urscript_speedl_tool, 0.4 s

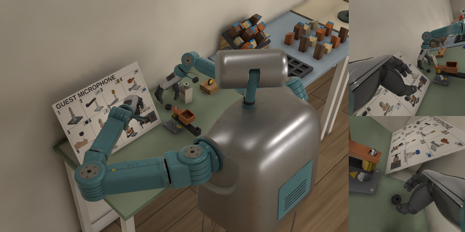R -31 1318 1540, 0 100 0, -97 0 -23, 50, tips 15 14 124, 24 79 125, 7 79 126. L -136 1156 1269, 26 89 38, 11 36 -93, 37, tips 15 -20 125, 24 -73 125, 6 -73 125. Base. Camera 1379, 0 68 73, 100 0 0

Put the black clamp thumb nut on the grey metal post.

speedl(in_tool([0.000, 0.000, 0.010, 0.00, 0.00, 0.00]), a=5) # right
rq_move(122) # right
set_thumb([0.000, 0.000, 0.000]) # right
set_index([0.000, 0.000, 0.000]) # right
set_middle([0.000, 0.000, 0.000]) # right
speedl(in_tool([-0.002, 0.002, -0.001, 0.00, 0.00, -0.01]), a=5) # left
rq_move(157) # left
set_thumb([0.000, 0.000, 0.000]) # left
set_index([0.000, 0.000, 0.000]) # left
set_middle([0.000, 0.000, 0.000]) # left
set_base([0.000, 0.000, 0.000])
